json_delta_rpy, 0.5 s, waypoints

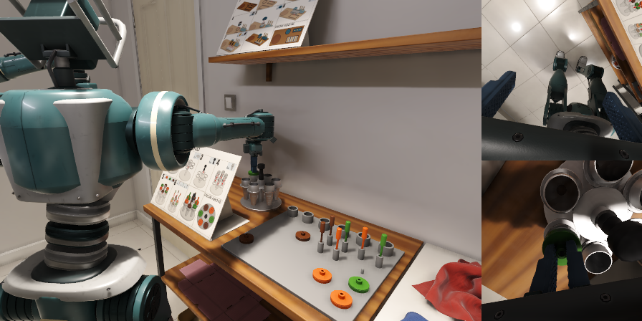R 589 -392 139, 0 0 -100, -96 -27 0, 13. L 309 170 389, 0 0 -100, 0 -100 0, 110. Base. Camera -552 -432 511, 96 8 -28, 8 -100 -1

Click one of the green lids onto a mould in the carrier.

{"right": {"position": {"x": 0.0, "y": 1.0, "z": -12.8}, "grip": 0.00}, "left": {"position": {"x": 0.1, "y": 0.0, "z": -0.2}}}
